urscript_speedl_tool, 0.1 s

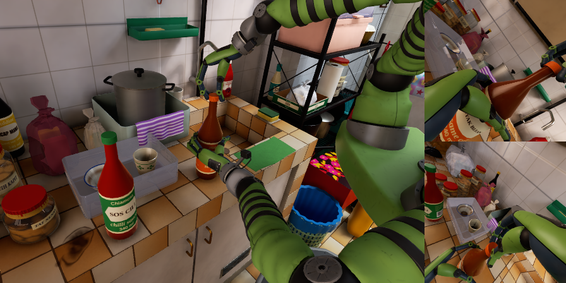R 37 309 718, -1 100 0, -96 -1 27, 26, tips 10 20 147, 23 62 144, 5 60 144. L 46 462 729, 3 0 100, 100 0 -3, 82, tips 15 8 145, 23 -89 144, 6 -89 144. Camera 607, 5 55 84, 100 -9 0

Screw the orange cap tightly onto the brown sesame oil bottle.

speedl(in_tool([-0.001, -0.005, 0.000, 0.02, -0.03, 0.36]), a=5) # right
rq_move(232) # right
set_thumb([0.014, 0.003, -0.002]) # right
set_index([0.000, 0.000, 0.000]) # right
set_middle([0.000, 0.000, 0.000]) # right
speedl(in_tool([0.000, 0.000, 0.000, 0.00, 0.00, 0.00]), a=5) # left
rq_move(109) # left
set_thumb([0.000, 0.000, 0.000]) # left
set_index([0.000, 0.000, 0.000]) # left
set_middle([0.000, 0.000, 0.000]) # left
